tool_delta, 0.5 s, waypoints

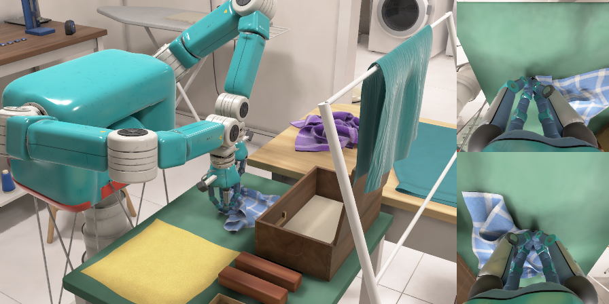R -18 719 1165, 2 100 4, -20 -4 98, 2, tips 0 -8 124, 6 0 124, 0 8 125, -6 0 124. L 0 717 1287, -2 100 -4, 98 3 20, 0, tips 0 4 126, 10 0 125, 0 -7 128, -8 0 128. Base. Camera 737, -1 44 90, 100 1 0

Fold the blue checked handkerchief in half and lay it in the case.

R500499507500500500498t500525482i459500472m500460471r533500472 L500501503500501499500t500484490i477500487m500524487r526500486 B500500500
